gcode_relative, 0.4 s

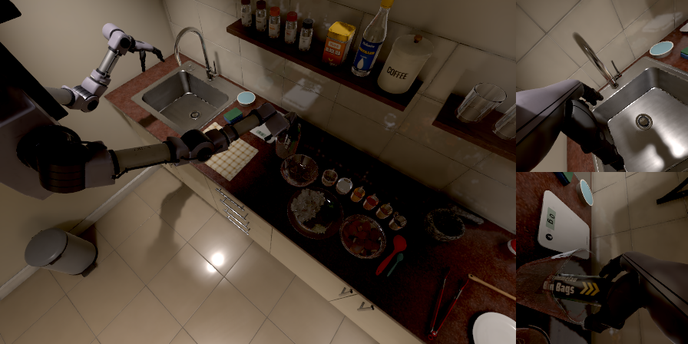R 780 -383 1040, 45 -39 -80, 67 74 1, 75, tips 15 2 124, 25 93 126, 5 91 125, -11 40 66, -27 38 59. L 593 425 1128, 0 0 -100, -100 0 0, 96, tips 15 12 123, 26 -105 124, 5 -106 125, -16 -106 122, -40 -102 103. Base. Camera 120 -769 1896, 38 36 -85, 67 -74 -2

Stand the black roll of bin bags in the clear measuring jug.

T1 G91 G1 X-5.8 Y4.7 Z17.9 A0.0 B0.0 C0.0 S75.3
